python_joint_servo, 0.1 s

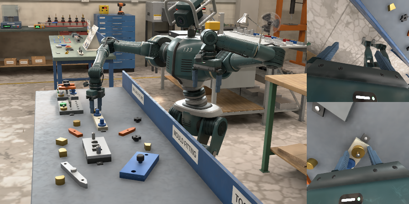R joints 102 68 -123 109 -94 67 -67, 405 -346 32, 1 0 -100, -96 -30 -1, 55. L joints 148 77 -123 117 -69 105 -140, 339 359 285, 0 0 -100, 0 -100 0, 110. Torso joints 446. Base. Camera 1603 1337 666, -67 -69 -27, -72 69 2
right.servo_j([1.775, 1.194, -2.151, 1.911, -1.636, 1.167, -1.162])
right.gripper.move(0.055)
left.servo_j([2.577, 1.345, -2.152, 2.048, -1.201, 1.835, -2.450])
left.gripper.move(0.110)
torso.move(0.446)
base.move(0.000, 0.000, 0.000)

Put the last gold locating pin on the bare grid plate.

right.servo_j([1.777, 1.195, -2.150, 1.912, -1.635, 1.170, -1.163])
right.gripper.move(0.026)
